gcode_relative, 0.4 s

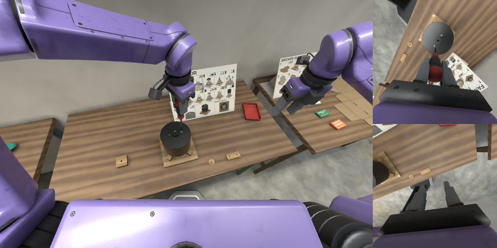R 406 -339 362, -1 0 -100, 7 -100 0, 46. L 424 23 355, 0 0 -100, 77 64 0, 29. Base. Head 0 57. Camera 120 0 719, 54 0 -84, 0 -100 0

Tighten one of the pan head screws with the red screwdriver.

T2 G91 G1 X-3.4 Y1.6 Z-7.6 A-0.4 B1.0 C0.0 S0.0
